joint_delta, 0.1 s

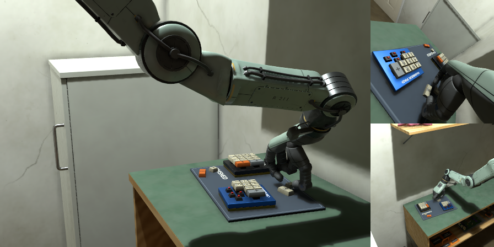R joints 11 36 45 37 -85 -110, 671 10 26, 12 0 -99, -4 100 0, 22, tips 22 27 129, 22 85 130, 8 52 90, -13 49 80. Torso joints 761. Camera 62 -713 394, 42 88 -23, 90 -44 -2

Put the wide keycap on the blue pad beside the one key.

R498495500500505499501t500500500i500500500m500500500r500500500
